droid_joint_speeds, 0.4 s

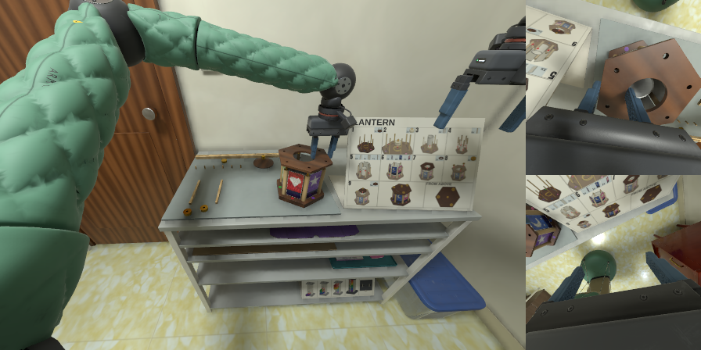R joints 129 67 -96 120 -62 107 -124, 561 -356 321, 0 0 -100, 0 -100 0, 110. L joints 120 19 -108 104 117 -76 88, 675 -95 164, 0 -1 -100, -19 98 -1, 45. Torso joints 451. Base. Camera 147 11 446, 80 13 -59, 16 -99 0

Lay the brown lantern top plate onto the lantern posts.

[0.00, 0.00, 0.00, 0.00, 0.00, 0.00, 0.00, 0.00, -0.01, 0.00, -0.01, 0.01, -0.01, 0.01, 0.01, 0.67, 0.000, 0.000, 0.000, 0.000]
